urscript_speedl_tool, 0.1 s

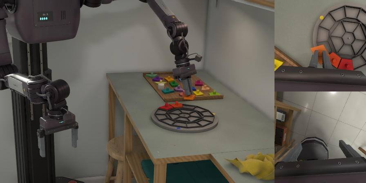R -250 654 1265, 0 100 0, -79 0 -62, 110. L 252 605 1749, 25 94 -23, -69 0 -72, 11. Base. Camera 1465, 1 33 94, 100 -3 0

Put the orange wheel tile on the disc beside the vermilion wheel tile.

speedl(in_tool([0.000, 0.000, 0.000, 0.00, 0.00, 0.00]), a=5) # right
rq_move(0) # right
speedl(in_tool([0.020, 0.052, 0.072, -0.13, -0.02, 0.38]), a=5) # left
rq_move(255) # left
set_base([0.000, 0.000, 0.00])
